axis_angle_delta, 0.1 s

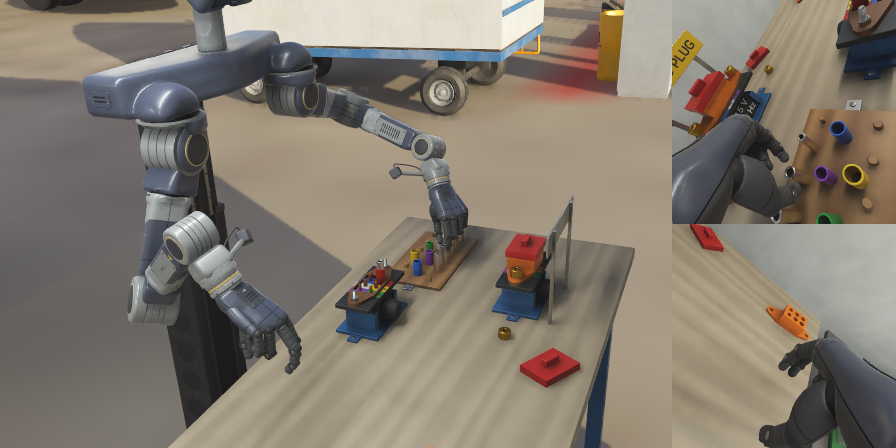R 383 -392 1007, 0 0 -100, 100 1 0, 69, tips 15 5 125, 24 88 126, 6 89 126, -10 40 66, -21 39 60. L 425 295 917, 0 0 -100, -72 70 0, 15, tips 15 -26 124, 15 -68 126, 6 -44 74, -10 -40 66, -21 -39 59. Base. Camera 992 -1176 1668, -47 79 -40, 87 48 -7

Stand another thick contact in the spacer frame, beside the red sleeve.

right position: 0.0 0.0 0.0; gripper: 6.9; thumb: 0.0 0.0 0.0; index: 0.0 0.0 0.0; middle: 0.0 0.0 0.0; ring: 0.0 0.0 0.0; little: 0.0 0.0 0.0
left position: 0.0 -0.1 -0.9; rotation: 0.73 -0.25 -0.64 0.1; gripper: 1.5; thumb: 0.0 0.0 0.0; index: 0.0 0.0 0.0; middle: 0.0 0.0 0.0; ring: 0.0 0.0 0.0; little: 0.0 0.0 0.0
base: 0.0 0.0 0.0
